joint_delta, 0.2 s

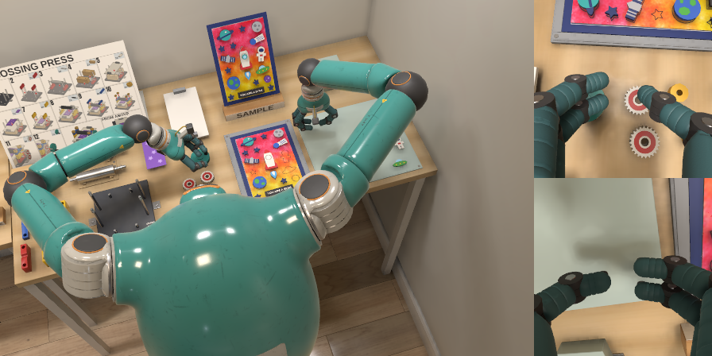R joints 86 77 -94 99 91 -68 -40, 460 -368 49, -1 -8 -100, 18 98 -8, 19, tips 0 -19 129, 12 17 130, -12 17 131. L joints 73 46 -67 105 -94 54 -111, 430 -21 76, 1 -58 -81, -100 -1 -1, 26, tips 0 22 145, 12 -21 146, -12 -21 147. Torso joints 473. Base. Camera -483 -23 1381, 52 -10 -85, -26 -96 -4

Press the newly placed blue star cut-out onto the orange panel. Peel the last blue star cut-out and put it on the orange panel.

R492540488447541521409500t500500500i500500500m500500500 L502501501502499501502501t500500500i500499500m500500500 T499 B500500500
